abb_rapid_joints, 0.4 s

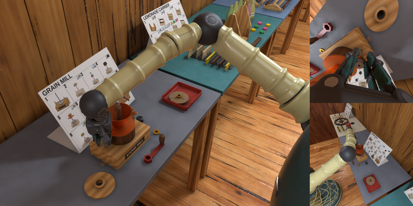R joints 118 16 63 87 -75 -85 -52, 811 -2 147, 13 -28 -95, 90 43 -1, 25. Torso joints 557. Base. Camera 398 615 903, 25 -73 -63, -95 -33 0
MoveAbsJ [118.0,15.8,62.9,87.4,-75.4,-85.5,-51.9], vmax, fine, tool0;
g_MoveTo 25.1;
Set_torso [557.0];
Set_base [0.0,0.0,0.0];

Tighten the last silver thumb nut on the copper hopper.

MoveAbsJ [116.0,10.5,59.2,72.5,-60.2,-93.6,-10.8], vmax, fine, tool0;
g_MoveTo 0.0;
Set_base [-0.1,0.0,0.0];
